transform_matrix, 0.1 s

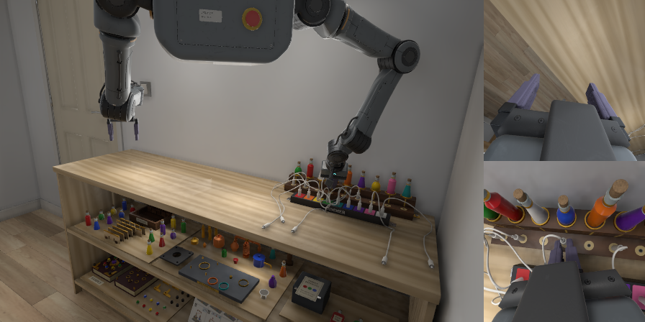R 202 -486 71, 52 -28 -81, -48 -88 0, 10. L 544 347 206, 0 0 -100, 0 -100 0, 94. Base. Camera -800 120 479, 94 -22 -28, -21 -98 3
right matrix: 0.713 -0.475 0.515 0.202 -0.387 -0.880 -0.276 -0.486 0.585 -0.002 -0.811 0.071; gripper: 0.010
left matrix: 1.000 0.000 0.000 0.544 0.000 -1.000 0.000 0.347 0.000 0.000 -1.000 0.206; gripper: 0.094
base: 0.000 0.000 0.000

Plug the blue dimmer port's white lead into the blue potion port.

right matrix: 0.714 -0.475 0.515 0.202 -0.387 -0.880 -0.275 -0.486 0.583 -0.003 -0.812 0.068; gripper: 0.000
